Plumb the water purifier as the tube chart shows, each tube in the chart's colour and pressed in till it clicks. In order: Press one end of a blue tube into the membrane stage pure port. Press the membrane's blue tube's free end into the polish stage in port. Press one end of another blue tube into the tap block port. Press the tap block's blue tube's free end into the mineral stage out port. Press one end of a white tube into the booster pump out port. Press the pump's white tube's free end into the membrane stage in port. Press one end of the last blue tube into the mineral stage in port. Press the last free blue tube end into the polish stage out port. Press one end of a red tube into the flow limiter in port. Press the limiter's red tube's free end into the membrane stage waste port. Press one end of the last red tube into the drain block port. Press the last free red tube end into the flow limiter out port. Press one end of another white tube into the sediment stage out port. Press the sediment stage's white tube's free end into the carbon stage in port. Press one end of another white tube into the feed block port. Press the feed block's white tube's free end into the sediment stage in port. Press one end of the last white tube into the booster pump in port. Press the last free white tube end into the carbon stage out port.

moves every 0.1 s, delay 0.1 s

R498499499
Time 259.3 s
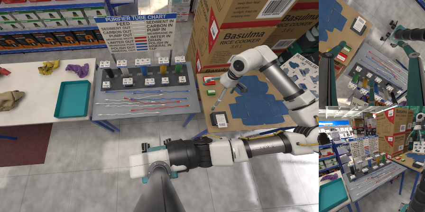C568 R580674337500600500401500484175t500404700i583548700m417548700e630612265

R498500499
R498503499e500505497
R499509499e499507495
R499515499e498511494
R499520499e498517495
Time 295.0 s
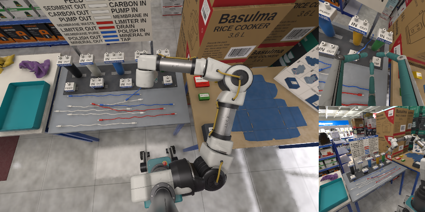C568 R485674379509575566599502484032t500477700i520511700m480511699e567604318

R443529473485514510500
R442531475486514510500
R441531476486515509500
R442532477486515509500
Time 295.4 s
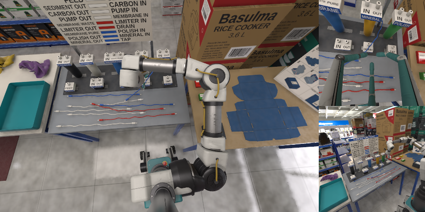C568 R467685369510586551594509466032t500477700i520511700m480511699e550609323

R442532477486515508500
R442532477486516507500
R443532477486516507500
R443534477486516506500
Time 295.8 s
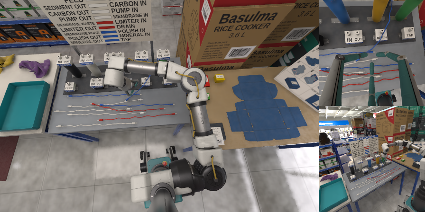C568 R448696361510594534585510448032t500477700i520511700m480511699e532618325

R447537479486516506500
R458546483487516504500
R471554489488515504500
R485554495490512503500
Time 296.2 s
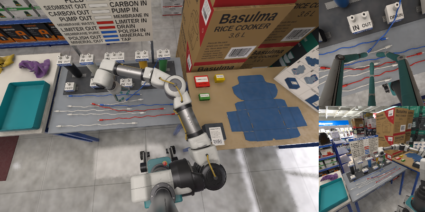C568 R432710353509598516573504432032t500477700i520511700m480511699e514630324

R494545498493509502500
R498528499
R500514498
hold
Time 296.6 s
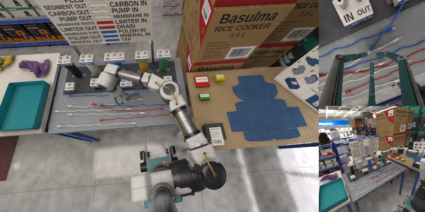C568 R430724352509599507566500425032t500477700i520511700m480511699e510642323

hold
hold
hold
R503503504498504503500
R506508509496508505500
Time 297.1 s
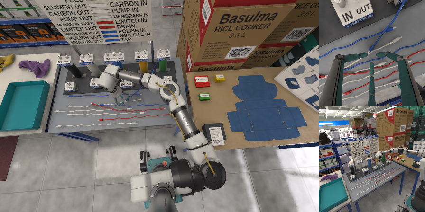C568 R430725352509599508566500425032t500477700i520511700m480511699e510643324

R511515515495512507500
R512519516494513507500
R509521511496510506500
R505521506
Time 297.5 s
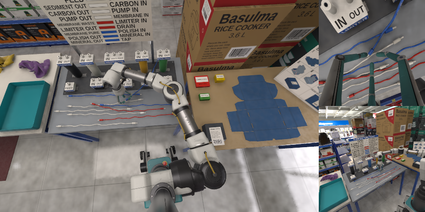C568 R432729356503600502557500418032t500477700i520511700m480511699e515647326

R501516501
R500508500500501500500
hold
hold
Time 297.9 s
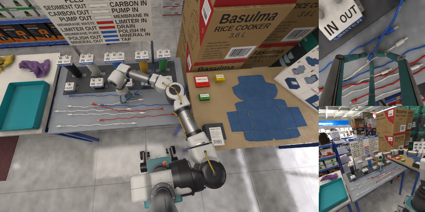C568 R433735357499600500553500415032t500477700i520511700m480511699e517651326

hold
R499497499t500505500i495497500m504498500
R498496500
Rt500505500i495497500m504498500
Rt500504500i496498500m504498500
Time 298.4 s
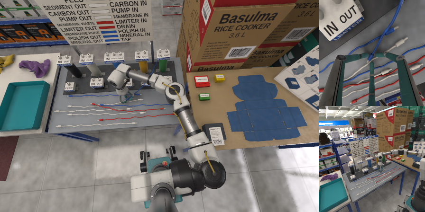C568 R433735357500600500553500415024t500482700i516509700m483510699e516651326

Rt500504499i495497499m504497499
R499498499500501500500t500513495i484490493m516491494
R497499503500505500500t500502499i498498499m501499499
R494499508500510500500t500497502i504502502m497502502
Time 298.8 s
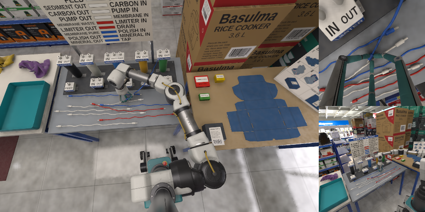C568 R433734358500600500553500415008t500488698i508505698m491505698e516651326

R491499511500513500500t500494503
R491499511500514500500i505503502
R493501508500511500500i503501501m496500502
Rm496500502
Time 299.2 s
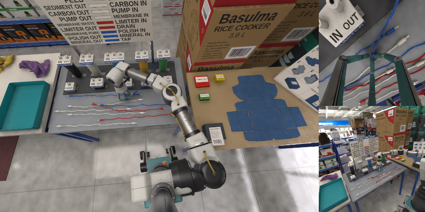C568 R431734361500600499542500409014t500486700i511508700m490507699e512651325

hold
Ri503499501
hold
Ri503500501
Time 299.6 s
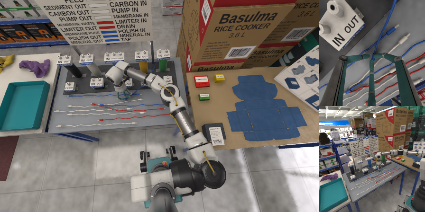C568 R430734362500600499536499407014t500486700i512507699m488506699e510651324

R500499499m497502501
Ri503500501
hold
Rm500501500
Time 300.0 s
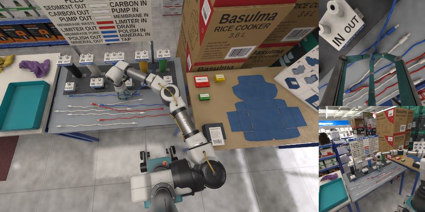C568 R430733362500600499536500407016t500486700i512507699m487507700e511651324

Rm502500500
Rm502499499
hold
hold
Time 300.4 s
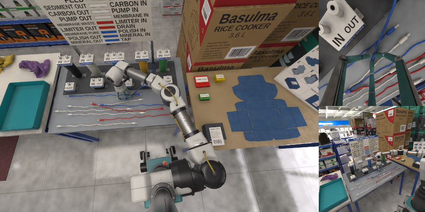C568 R430733362500600499536500407017t500486700i514507700m487508700e511651324

Rt500497500i502501500m498501500
Rt500492500i507505499m493504500
Rt500492500i508505499
Ri504503500
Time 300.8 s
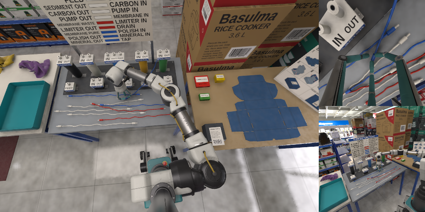C568 R430733362500600499536500407023t500482700i517509700m485509700e511651324

Ri499500500
hold
R499500498
R499506498
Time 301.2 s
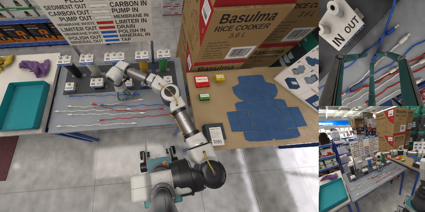C568 R430733362499600499536500407032t500477700i520511700m481511700e511651324

R499511498
R500511498
R500508499
hold
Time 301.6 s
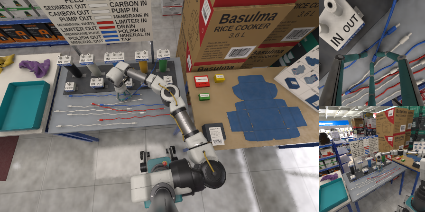C568 R430735362499600499536500407032t500477700i520511699m481511698e510652324

hold
R500498499i498501500m499501502
R499488497501500499500
R494480490m499501503
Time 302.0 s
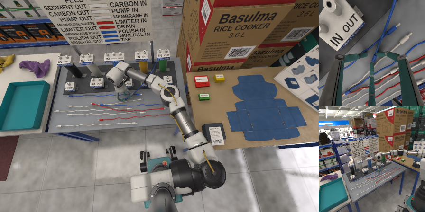C568 R430735363499600499536499407032t500477700i520511699m481511698e510652325

R488474482502500499500m500500501
R486477479
R488484482i501500500m501499499
R493491489
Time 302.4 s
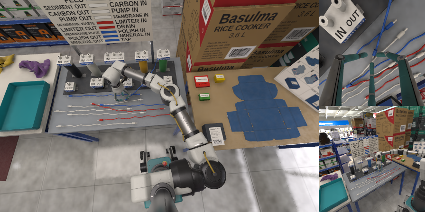C568 R427728358500600501536501407032t500477700i519512699m480512701e510648324

Rm500500499
R499498497
hold
hold
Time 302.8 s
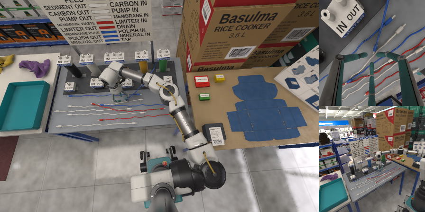C568 R426726356500600501536501407032t500477700i520512699m481511699e509647323

hold
R506502500500495500500
R512506502500490500500
R518510504499485500500
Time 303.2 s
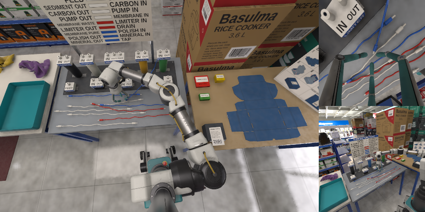C568 R426727355500600501537501407032t500477700i520512699m481511699e510647324

R520514504499484500500
R515518503499487500500
R509520501
R503515500
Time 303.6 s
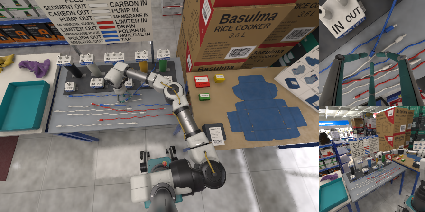C568 R432731357500600500552500415032t500477700i520512699m481511699e515649326

hold
hold
hold
hold
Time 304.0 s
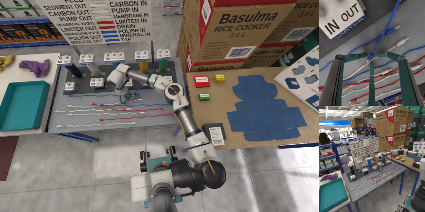C568 R433735357500600500554500416032t500477700i520512699m481511699e516651326

R501501500496498505500
R503502502493496510500
R504502503493496510500
R502500501
hold
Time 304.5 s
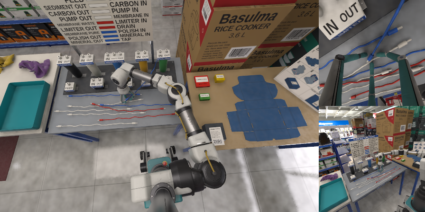C568 R433736357492600494557499418032t500477700i520512699m481511699e521654327

R499498498500500501500
hold
hold
hold
